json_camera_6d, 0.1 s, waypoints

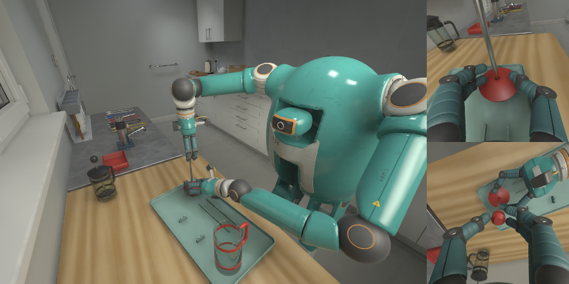R -86 45 718, 4 89 45, 30 42 -85, 25, tips 0 -21 145, 12 20 146, -12 21 147. L -77 163 772, -68 6 73, 72 -14 68, 38, tips 0 28 145, 12 -27 147, -12 -27 147. Base. Camera 546, -4 -89 -45
{"right": {"position": [-0.086, 0.045, 0.718], "rotation": [0.952, -0.167, 0.257, 0.305, 0.420, -0.855], "gripper": 0.025, "thumb": [0.000, -0.021, 0.145], "index": [0.012, 0.020, 0.146], "middle": [-0.012, 0.021, 0.147]}, "left": {"position": [-0.077, 0.163, 0.772], "rotation": [-0.141, -0.988, -0.056, 0.719, -0.141, 0.680], "gripper": 0.038, "thumb": [0.000, 0.028, 0.145], "index": [0.012, -0.027, 0.147], "middle": [-0.012, -0.027, 0.147]}, "base": [0.000, 0.000, 0.000]}

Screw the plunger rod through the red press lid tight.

{"right": {"position": [-0.088, 0.045, 0.718], "rotation": [0.472, -0.411, 0.780, 0.881, 0.184, -0.436], "gripper": 0.028, "thumb": [0.000, -0.023, 0.145], "index": [0.012, 0.022, 0.146], "middle": [-0.012, 0.022, 0.147]}, "left": {"position": [-0.076, 0.175, 0.775], "rotation": [-0.163, -0.986, -0.042, 0.717, -0.147, 0.681], "gripper": 0.035, "thumb": [0.000, 0.029, 0.145], "index": [0.012, -0.027, 0.147], "middle": [-0.012, -0.019, 0.145]}, "base": [0.000, 0.000, 0.000]}
